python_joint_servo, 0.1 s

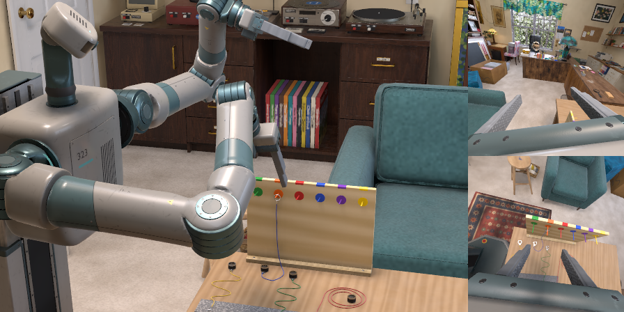R joints 85 0 -67 110 -101 91 9, 450 206 273, 10 43 -90, 98 11 16, 80. L joints 6 80 58 135 -101 92 55, 446 520 528, 93 10 -35, 20 -94 27, 128. Torso joints 654. Camera 1015 -1359 1020, -35 86 -38, 93 37 -2
right.servo_j([1.487, -0.008, -1.161, 1.924, -1.754, 1.597, 0.155])
right.gripper.move(0.080)
left.servo_j([0.107, 1.403, 1.019, 2.355, -1.770, 1.610, 0.961])
left.gripper.move(0.128)
torso.move(0.654)

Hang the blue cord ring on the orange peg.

right.servo_j([1.501, 0.017, -1.130, 1.945, -1.717, 1.621, 0.155])
left.servo_j([0.108, 1.406, 1.019, 2.351, -1.769, 1.610, 0.961])
torso.move(0.653)
